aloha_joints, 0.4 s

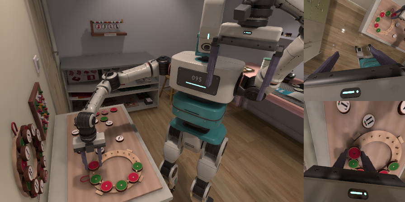R joints 77 36 -87 66 82 -82 156, 575 -276 60, 0 0 -100, -81 59 0, 52. L joints 160 24 -130 74 -32 107 -144, 395 195 536, 0 0 -100, 0 -100 0, 128. Torso joints 396. Base. Camera 905 262 745, -72 -49 -49, -57 82 4
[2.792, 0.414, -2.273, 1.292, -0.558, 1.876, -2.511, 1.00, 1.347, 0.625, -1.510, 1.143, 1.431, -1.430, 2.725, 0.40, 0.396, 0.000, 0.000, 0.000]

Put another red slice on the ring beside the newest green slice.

[2.792, 0.414, -2.273, 1.292, -0.558, 1.876, -2.511, 1.00, 1.324, 0.617, -1.511, 1.128, 1.421, -1.407, 2.719, 0.33, 0.396, 0.000, 0.000, 0.000]
